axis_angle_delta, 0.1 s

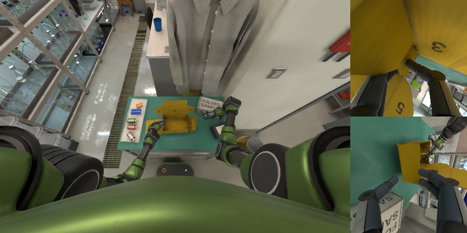R 510 -237 136, -6 82 -57, -4 57 82, 42, tips 0 -30 145, 12 29 147, -12 29 146. L 514 108 43, 71 -47 -52, 27 86 -43, 0, tips 0 2 141, 12 -10 148, -12 -13 147. Base. Head 0 63. Camera 95 -2 967, 45 0 -89, 0 -100 0

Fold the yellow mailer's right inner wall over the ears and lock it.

right position: 0.0 0.1 -0.1; rotation: -0.99 0.14 -0.03 0.3; gripper: 4.2; thumb: 0.0 0.0 0.0; index: 0.0 0.1 0.0; middle: 0.0 0.1 0.0
left position: -0.5 0.2 -1.0; rotation: 0.40 -0.89 -0.20 0.7; thumb: 0.0 -1.9 -1.1; index: 0.0 2.3 -1.3; middle: 0.0 2.6 -1.2
base: 0.0 0.0 0.0
head: 0.1 0.0
